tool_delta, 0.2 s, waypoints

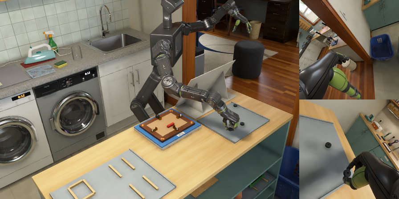R 400 1004 1350, -1 100 0, 98 1 -20, 9, tips 15 29 124, 16 62 126, 7 44 66, -10 40 59, -21 40 53. L 662 730 2213, 0 100 0, -94 0 34, 96, tips 15 12 123, 21 -106 124, 4 -106 125, -13 -107 122, -28 -104 102. Base. Camera 1061, -3 50 86, 100 6 0

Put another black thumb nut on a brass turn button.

R500500460500500500491t501512497i502488497m500500497r500501498l500501498 L500500500 B500500500
